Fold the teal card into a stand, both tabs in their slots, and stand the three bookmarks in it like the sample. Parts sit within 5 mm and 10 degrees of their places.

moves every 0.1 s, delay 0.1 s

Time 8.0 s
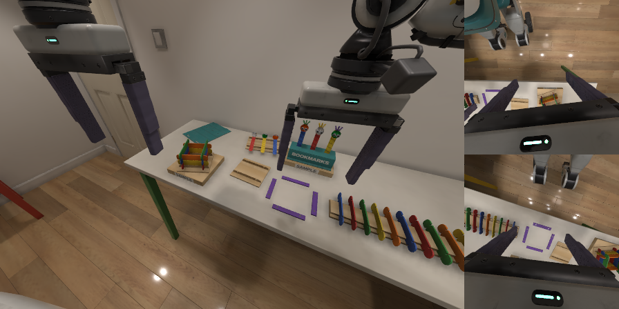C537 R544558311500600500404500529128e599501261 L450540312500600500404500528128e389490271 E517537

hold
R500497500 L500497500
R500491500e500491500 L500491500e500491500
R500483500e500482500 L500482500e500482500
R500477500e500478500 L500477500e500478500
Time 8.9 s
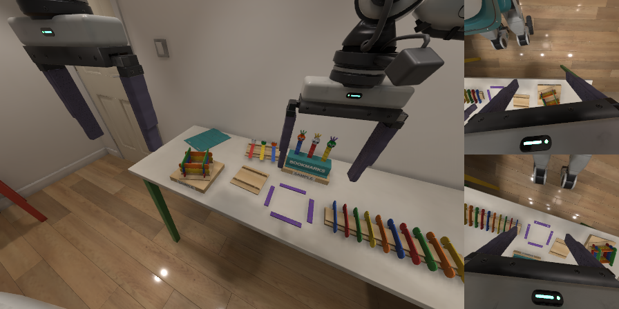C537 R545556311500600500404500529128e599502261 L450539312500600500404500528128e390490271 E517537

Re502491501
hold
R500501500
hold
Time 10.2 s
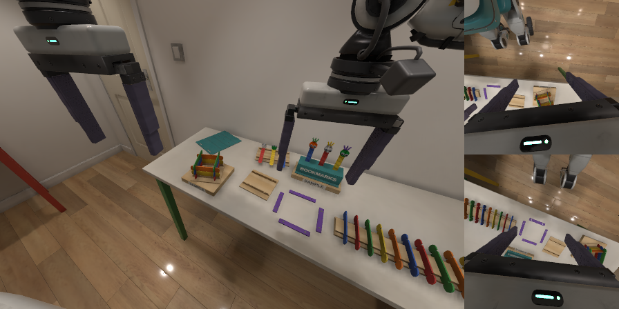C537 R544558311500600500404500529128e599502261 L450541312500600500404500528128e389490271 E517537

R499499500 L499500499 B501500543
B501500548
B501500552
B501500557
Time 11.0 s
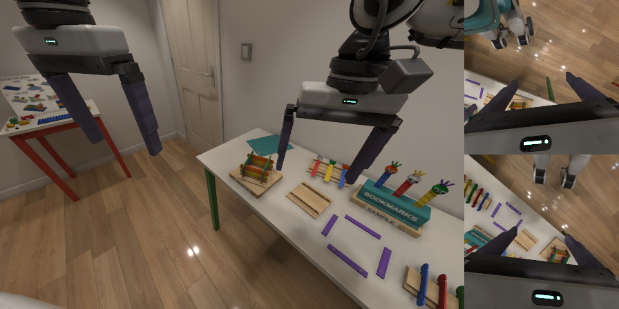C537 R544558311500600500404500529128e599502261 L450541312500600500404500528128e389490271 E517537

B502500574
B502500577
B501500579
B501500581
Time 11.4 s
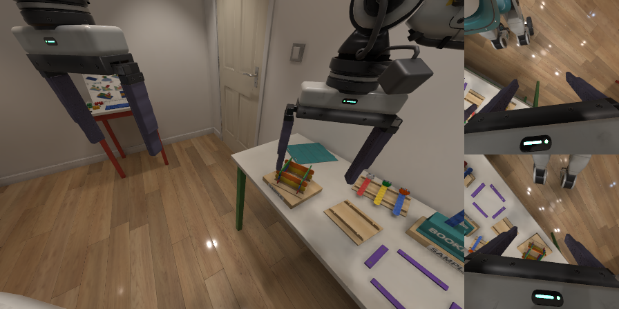C537 R544558311500600499404500529128e599502261 L450541312500600500404500528128e389490271 E517537

B501500582
B502500583
B502500583
B502501583
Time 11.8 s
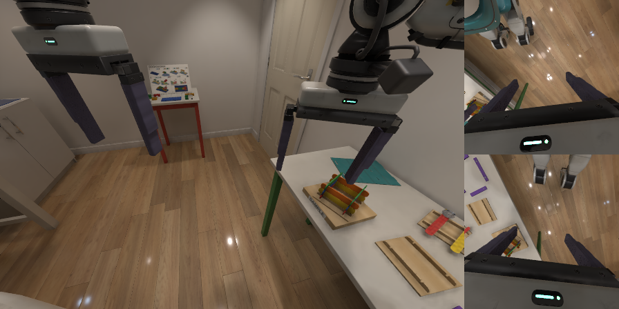C537 R544558311500600499404500529128e599502261 L450541312500600500404500528128e389490271 E517537

B501501583
B501500583
B501500581
B502500579
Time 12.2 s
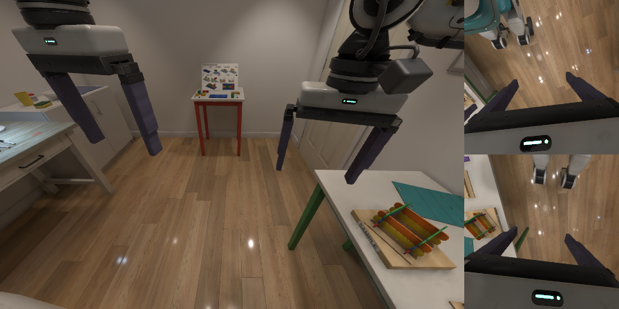C537 R544558311500600500404501529128e599502261 L450541312500600500404500528128e389490271 E517537

B502500578
B501500576
B501500572
B501500569
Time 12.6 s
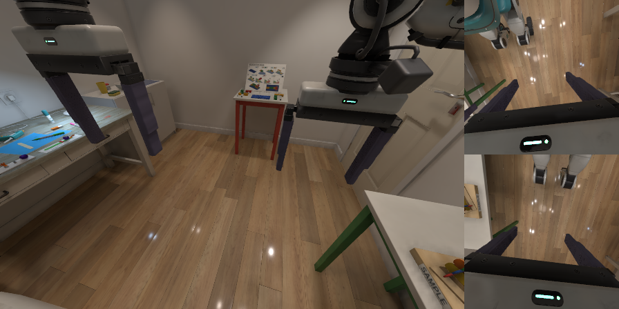C537 R544558311500600500404501529128e599502261 L450541312500600500404500528128e389490271 E517537

B501500566
B501500563
B501500558
B501500554
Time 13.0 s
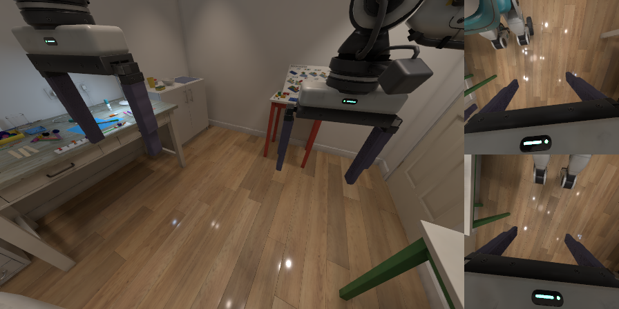C537 R544558311500600500404501529128e599502261 L450541312500600500404500528128e389490271 E517537

B501500549
B501500544
R501500500 L501500500 B501500539
B501500534
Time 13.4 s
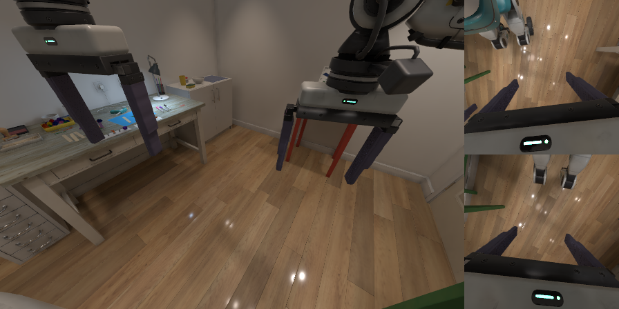C537 R544558311500600500404501529128e599502261 L450541312500600500404500528128e389490271 E517537

B500500529
B500500523
B500500517
R501500500 L501500501 B500500512
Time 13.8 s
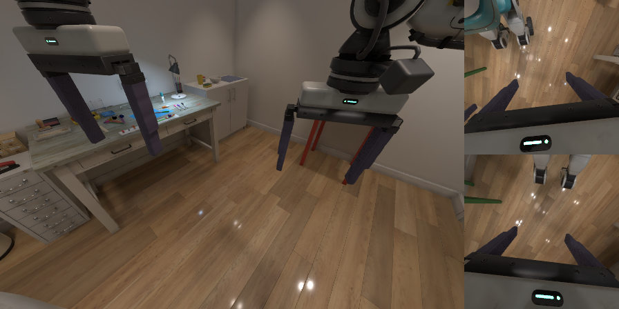C537 R544558311500600500404500529128e599502261 L450541312500600500404500528128e389490271 E517537

hold
B502500499
B505500493
B509500486
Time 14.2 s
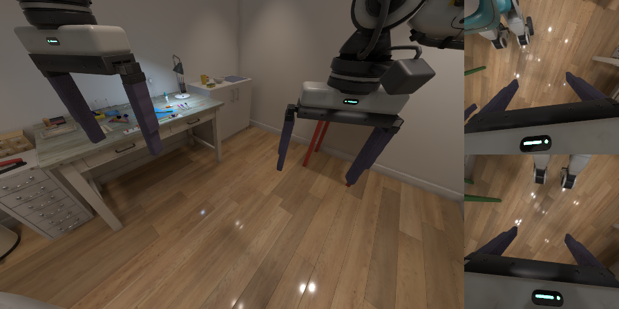C537 R545558311500600500404500529128e599502261 L450541312500600500404500528128e389490271 E517537

B513500478
R501500500 L501500500 B517500471
B521499465
B525499459
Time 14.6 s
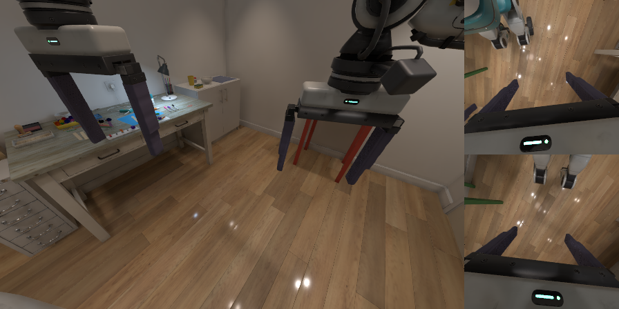C537 R545558311500600500404500529128e599502261 L450541312500600500404500528128e390490271 E517537

R501501500 B528499453
B532498447
B535498442
L502500501 B538498437
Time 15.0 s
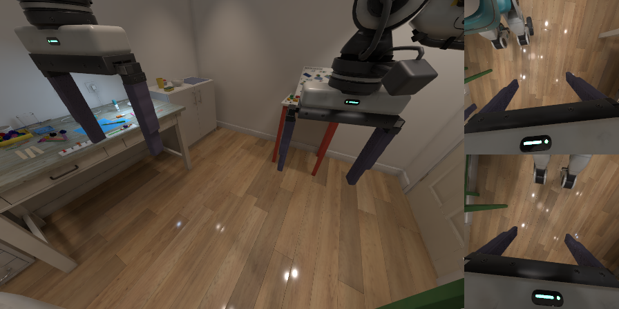C537 R545558311500600500404500529128e600502261 L450541312500600500404500528128e390490271 E517537

B540498432
B542497429
B545497426
B547497423
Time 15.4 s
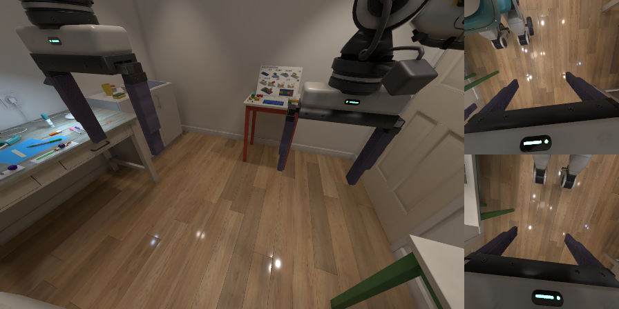C537 R545558311500600500404500529128e600502261 L450541312500600500404500528128e390490271 E517537

R501500500 B547496420
B548496419
B549496418
B549496418
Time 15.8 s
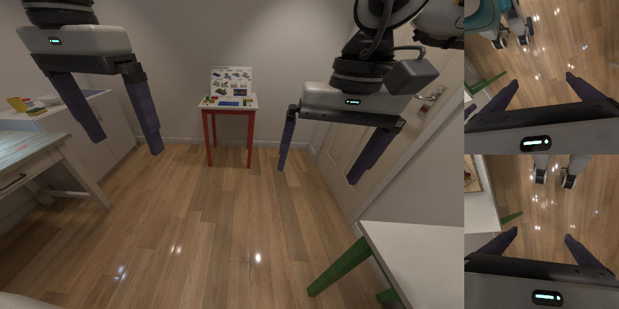C537 R545558311500600500404500529128e600502261 L450541312500600500404500528128e390489271 E517537

B549496419
B548497420
B547497421
B546497423
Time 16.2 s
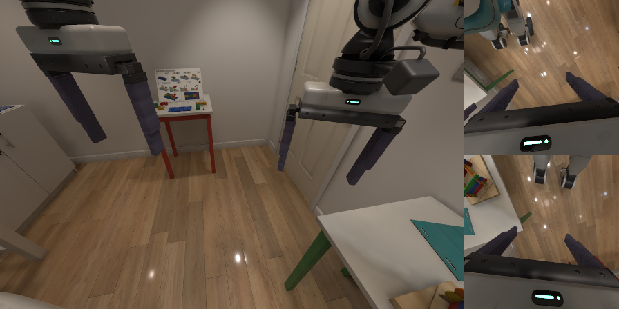C537 R545558311500600500404500529128e600502260 L450541312500600500404500528128e390489271 E517537

B544497426
B542497429
B540497433
B537498438
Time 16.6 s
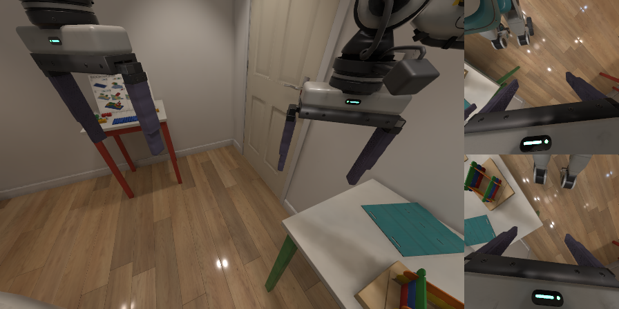C537 R545558311500600500404500529128e600502261 L450541312500600500404500528128e390489271 E517537

B534498443
B531498448
B528499453
R499500500 B524499459
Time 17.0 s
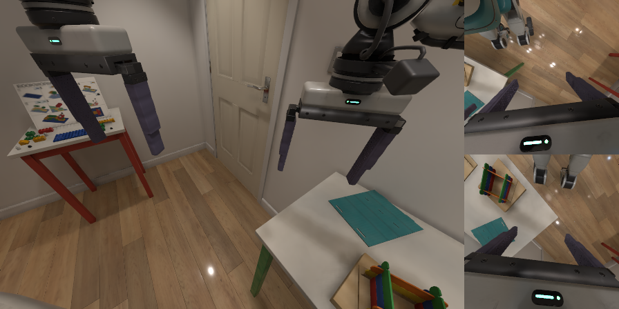C537 R545558311500600500404500529128e599502261 L450541312500600500404500528128e390489271 E517537

L499500499 B520500466
L499500499 B516500473
B512500480
B508500487
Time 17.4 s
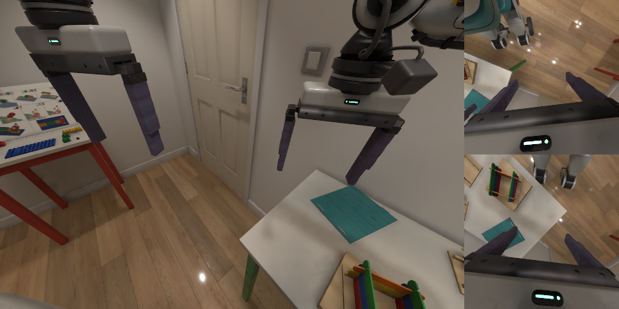C537 R545558311500600500404500529128e599502261 L450541312500600500404500528128e389490270 E517537

R499500500 L499499499 B504500494
hold
hold
hold
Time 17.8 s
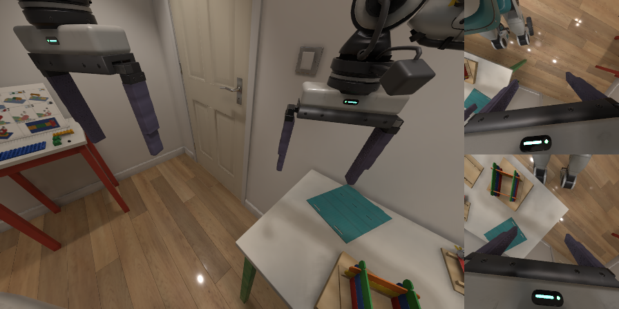C537 R544558311500600500404500529128e599502261 L450541312500600500404500528128e389490271 E517537

hold
hold
E489502
E464508
E430515
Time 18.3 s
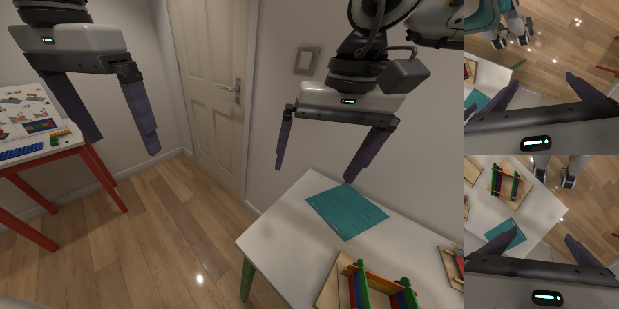C538 R540558313500600500403500524128e597502266 L446540310500600500403500524128e387490266 E514538

E398522
E376526
E369527
E377526
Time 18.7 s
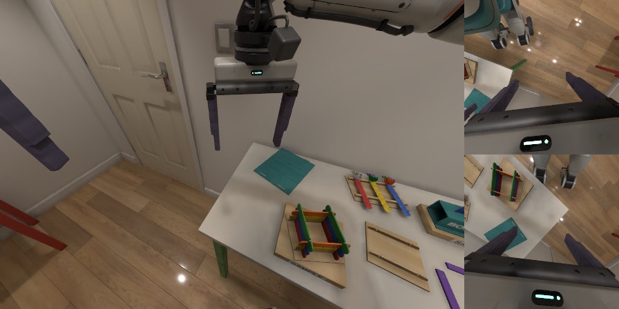C543 R496556323500600500403500475128e569499308 L415538275500600500403500475128e383487209 E486544

E400521
E434514
hold
hold
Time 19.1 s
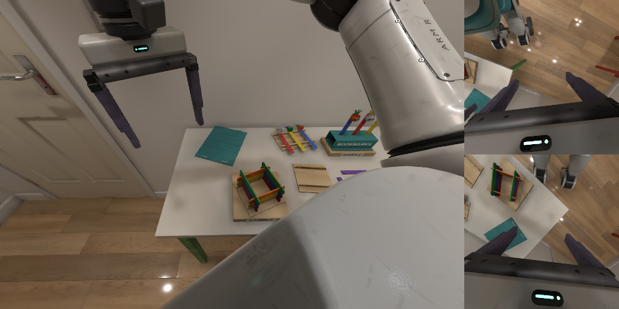C548 R464554316500600500418500443128e538498328 L404537244500600500418500443128e398486171 E466548

hold
hold
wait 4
L502501501500499498500
L505502502501499496500
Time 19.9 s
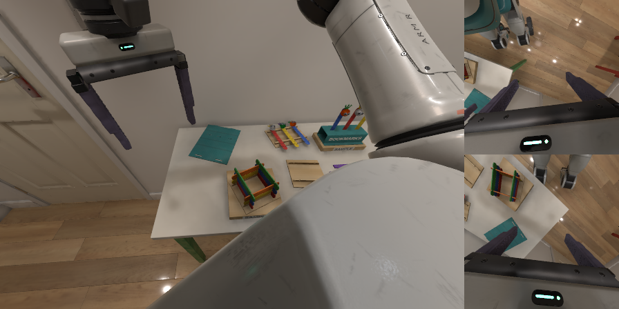C548 R463554316500600500418500442128e536498328 L404537242501600500419501442128e399486169 E465548

L508503502502498494500
L511503503503497492500e500502495
L515503505504496490500e501501494
L518502507504495488500e500504494
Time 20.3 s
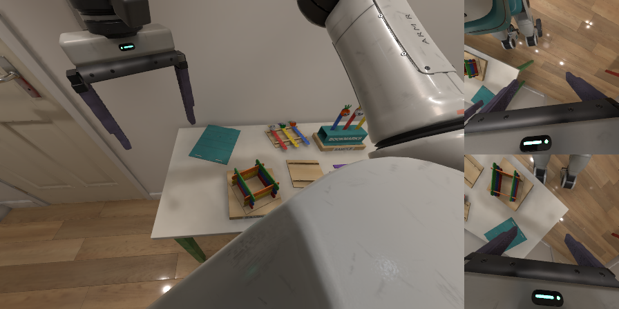C548 R463554316500600500418500442128e536498328 L409538244513599505422513438128e398487167 E465548

L520501508505494485500e498506494
L522498510505492483500e498507492
L524496512506491481500e497508492
L525492514506489478500e497509491
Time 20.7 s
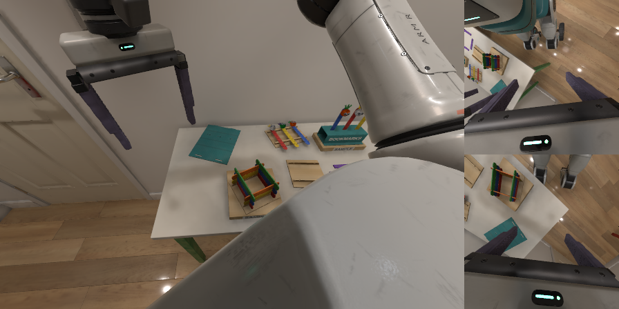C548 R463554316500600500418500442128e536498328 L421537249540590517439540431128e397490164 E465548

L524487516506488476500e497510491
L522482519507486474500e497512490
L519476522507485472500e497513489
L514470523506483470500e496514490
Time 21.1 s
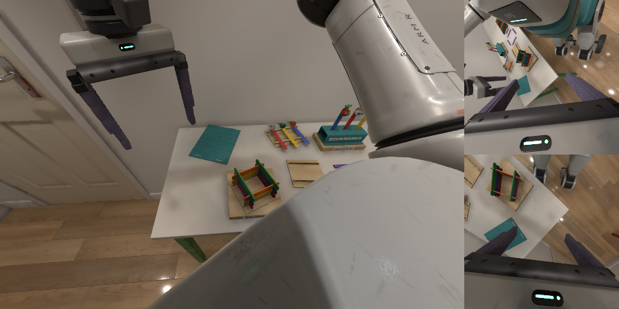C548 R463554316500600500418500442128e536498328 L429529257564569534471562427128e396495160 E465548

L507465525505482467500e496515490
L498461526504481465500e496516490
L487459527503479463500e496517490
L475458527502478460500e496519489
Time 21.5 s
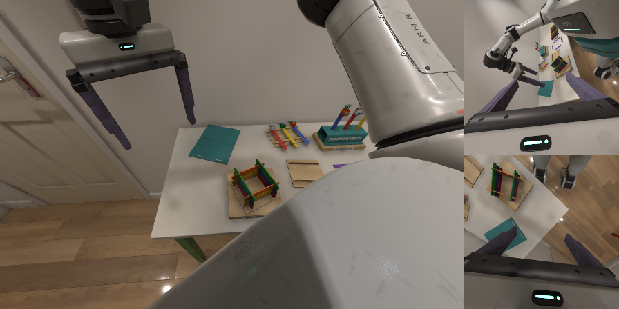C548 R463554316500600500418500442128e536498328 L428513268576528559529566431128e395501156 E465548

L463461526501478458500e496520491
L450468525499478456500e496520492
L438477522497478454500e496521492
L428490519495479452500e496523491
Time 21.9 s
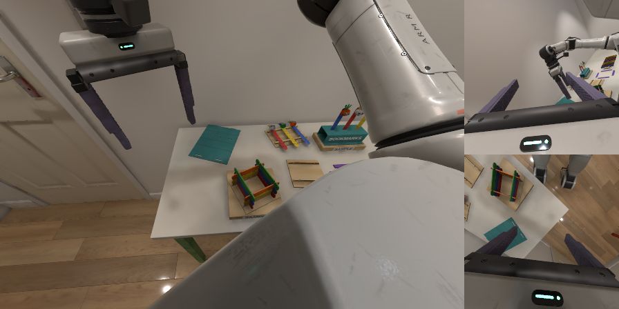C548 R463554316500600500418500442128e536498328 L407498279554484582583525450128e393510152 E465548

L423505516493480451500e496523493
L421523513491482449500e496524494
L423543510489483447500e496525496
L431561507488485446500e496524498
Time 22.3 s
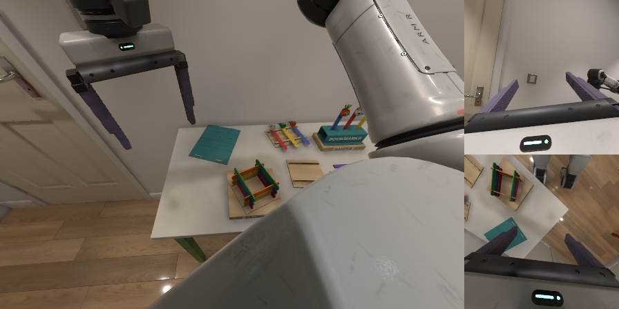C548 R463554316500600500418500442128e536498328 L372508285509471595583450477128e391520150 E465548

L443578505486487445500e496526499
L458594503483488446500e496527501
L478598502479490454500e496523501
L497583501477495471500e496519503
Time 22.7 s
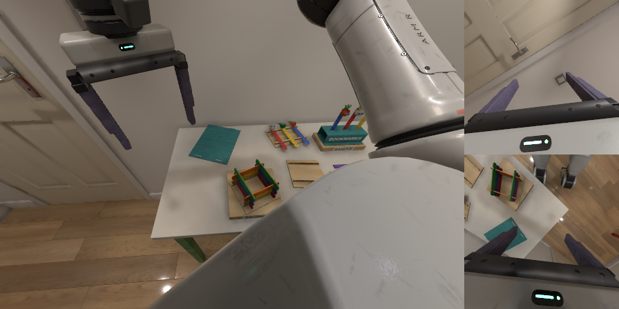C548 R463554316500600500418500442128e536498328 L354547287479503598523403508128e390531150 E465548

L505560499476500488500
L503539497477503500500
L501526496480505504500e496514506
L501520497482506502500e494514510
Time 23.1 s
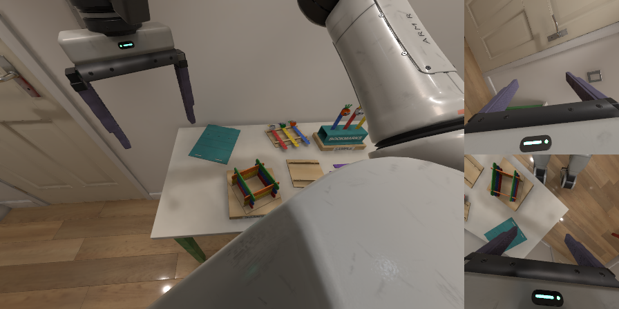C548 R463554316500600500418500442128e536498328 L356568286484539590517411542128e388538152 E465548

L504517498483507499500e493515514
L507514498484507498500
L510511497485508497500
L514508497486508496500
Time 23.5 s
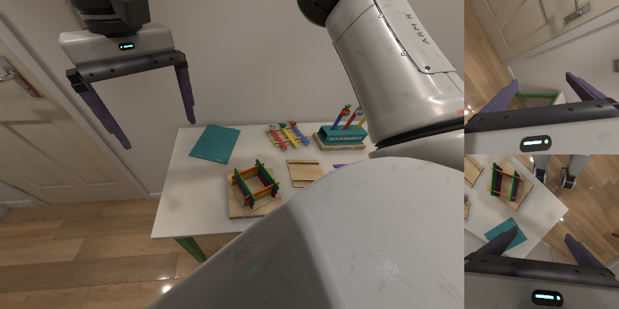C548 R463554316500600500418500442128e536498328 L359573285494558581520421558128e385545159 E465548

L518507497486509494500e492510523
L523508498486508491500e492507525
L529508501486507486500e492507528
L534508504485504481500e491505535
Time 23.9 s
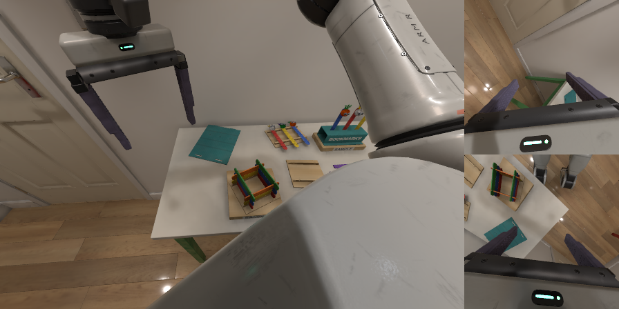C548 R463554316500600500418500442128e536498328 L369577285513573567517432571128e381549171 E465548

L537506505484501479500e492502537
L538503505483500480500e494500536
L536500504483500482500e495495535
L533498502482500485500e497494533
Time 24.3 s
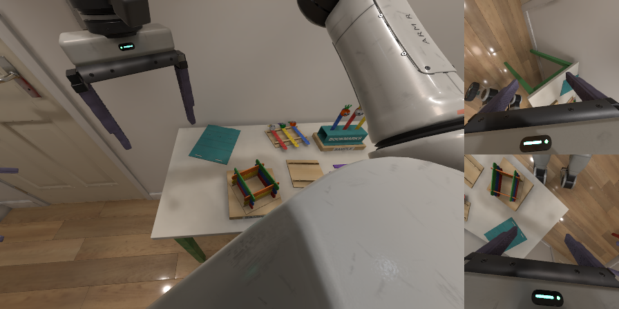C548 R463554316500600500418500442128e536498328 L387578287540581544498453588128e379549187 E465548

L530495500482500488500e498491532
L527493498483500491500e499489528
L523491496485500493500e500490525
L519491496486500495500e501490523
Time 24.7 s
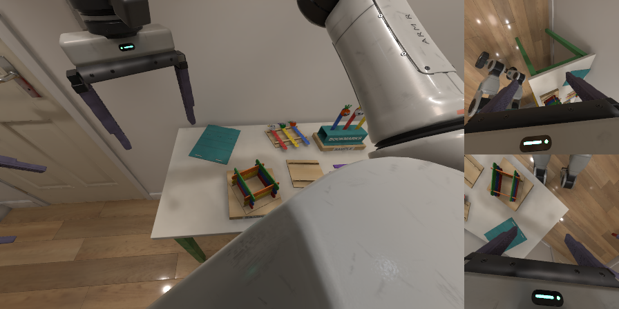C548 R463554316500600500418500442128e536498328 L397575286550583525493474596128e378544199 E465548

L515491496487500497500e502490520
L512491496488501498500e502489519
L510492496490501499500e502490515
L508493496492500499500e502494511
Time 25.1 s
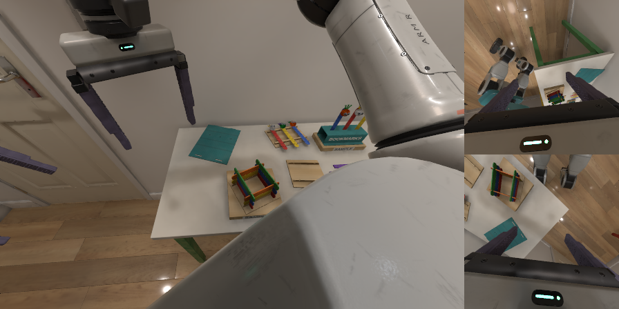C548 R463554316500600500418500442128e536498328 L404570284553585508493494600128e379539208 E465548

L506494497494500500500e502495507
L503497498496500500500e501495505
L502498499498500500500
hold
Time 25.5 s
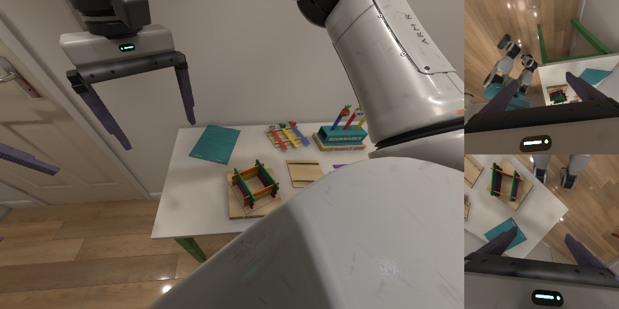C548 R463554316500600500418500442128e536498328 L405569283553585504493500600128e379538210 E465548

hold
hold
R505513516500517500469 L512513510500500497460
R510525531500534500500 L525525521500500493460
R512530538500540500500 L530530526500500492460
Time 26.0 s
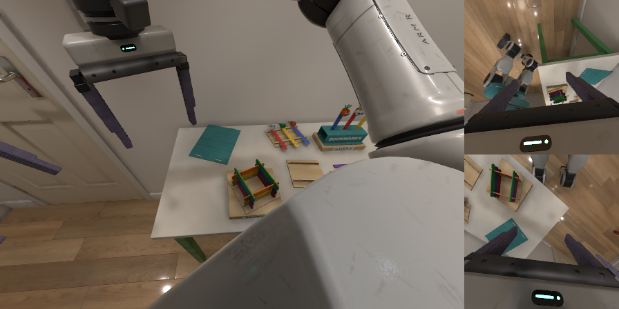C548 R465558321501600500409501458128e539500330 L409573286556583504493500600128e380541214 E465548

R513529539500540500500e516509507 L530528524501500493500
R513528539500540500500 L529528523501499493460
R513528540500540500500 L529528524501499492460
R513529540501540500500 L529529524501500492460
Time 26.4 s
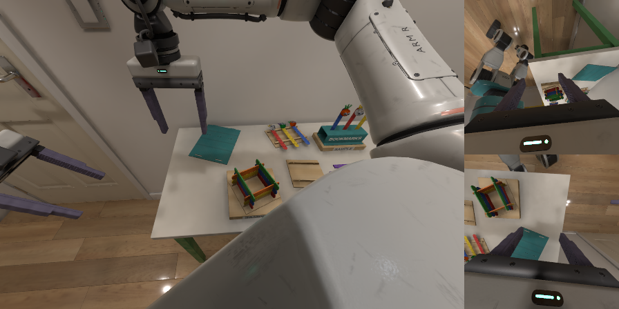C548 R470571338501600499402501519097e545505333 L422586297565576504493501600074e384550221 E465548

R514529540501540500500 L529529524501500493463e513517518
R514528539501539500500 L529528524501500493500e515516519
R513529537500539501500 L529528524501499493500e517518520
R511530535500540501500 L528527523501499493500e519519520
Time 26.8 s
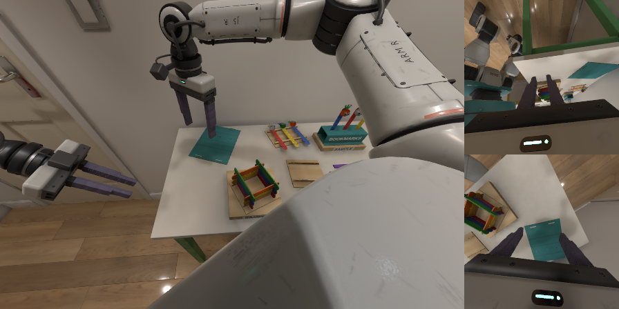C548 R476584355500600500430501572097e549511336 L435599308574568505493501600026e392558231 E465548

R511530533501540500500 L525524520501500494500e519515518
R510530530501539500500 L516516513501500496500
R509530527500539500500 L506507506
R507530522500539500500
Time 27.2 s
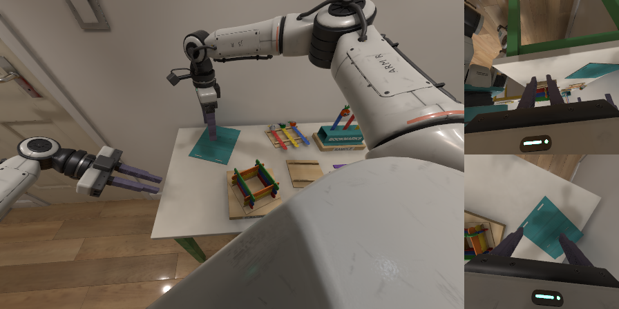C548 R481598369500600500485500599097e547518337 L444608315579561505493500600026e398563236 E465548

R506528517501535500500
R504518511501522500500e496504500
R501507504501509500500e498501500
R499500501
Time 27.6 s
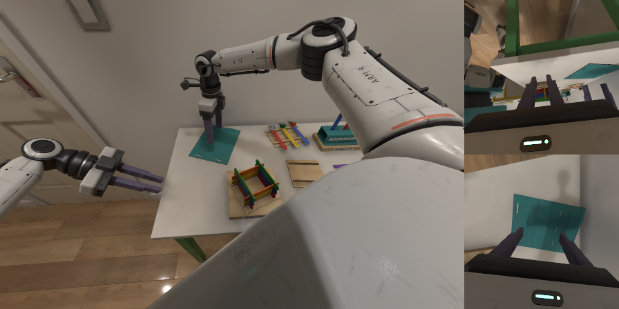C548 R484607376500600500528500596097e545521338 L444608315579562505493500600026e397563236 E465548

R500500500500500500500
hold
hold
hold
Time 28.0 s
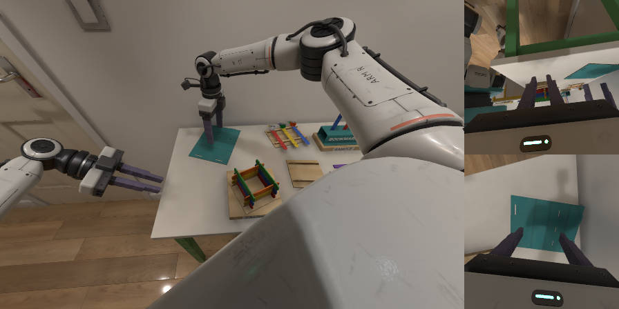C548 R483608376500600500528500596097e545522338 L444608315579562506493500600026e397563236 E465548

hold
R500516503
R500530505
R500531505
R500523503
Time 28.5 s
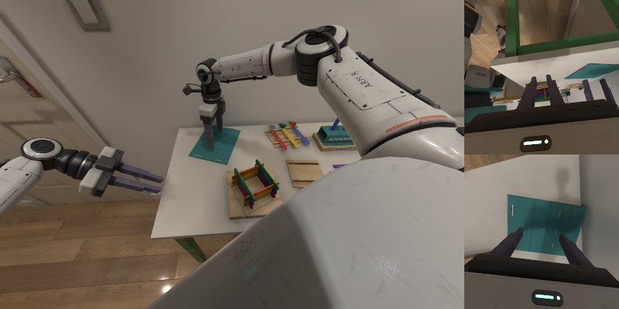C548 R483616377500600500528500596097e543527338 L444608315579562506493500600026e397563236 E465548

R500517501
R499513499
R496510491
R493510483
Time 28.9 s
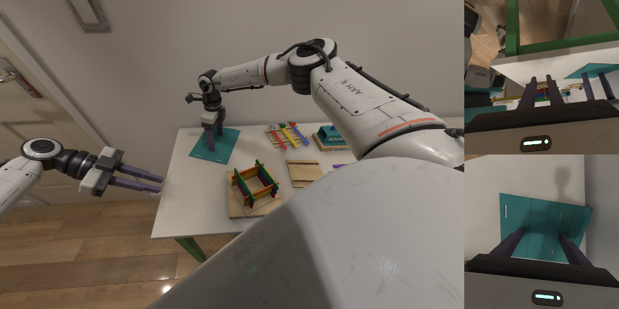C548 R483621378500600500528500596096e542529339 L444608315578562506493500600026e397563237 E465548

R491510477e499495499
R491510475
R491510474
R492508476500500500483
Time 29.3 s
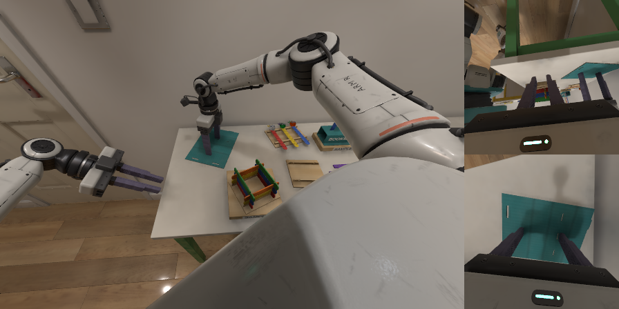C548 R479620370500600500528500596096e542526339 L444608315579562506493500600026e397563237 E465548

R495499485
R499489498
R503483521
R505486539499500501500
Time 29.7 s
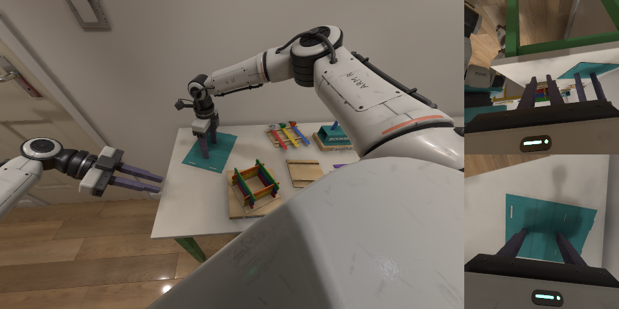C548 R478616369500600500528500596079e542524338 L444607315579562506493500600026e397563236 E465548

R506491545498500501500
R506493543
R503495527500500500500
R501498511
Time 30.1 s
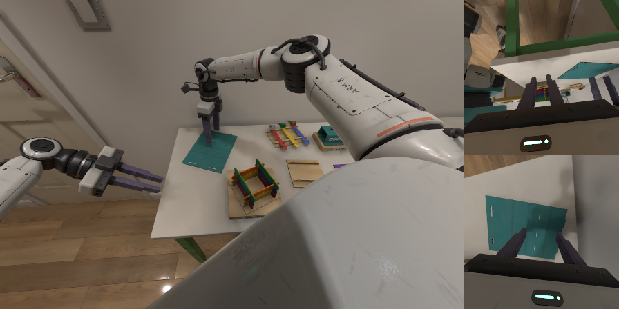C548 R480613385499600498528503596079e535530337 L444608315578562506493500600026e397563236 E465548

hold
R500500501
hold
hold
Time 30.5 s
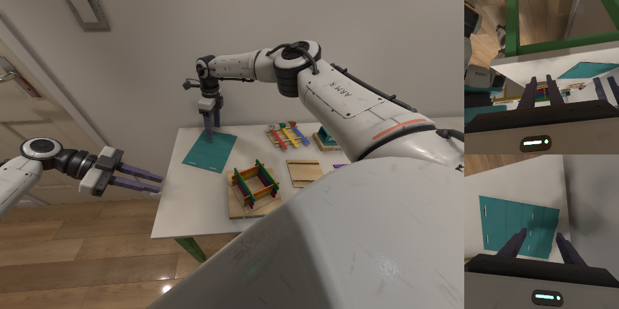C548 R480613386499600498528502596079e535530337 L444608315579562506493500600026e397563236 E465548

R501514502500501500500
R501526504500502500495
R501524503
R500514501
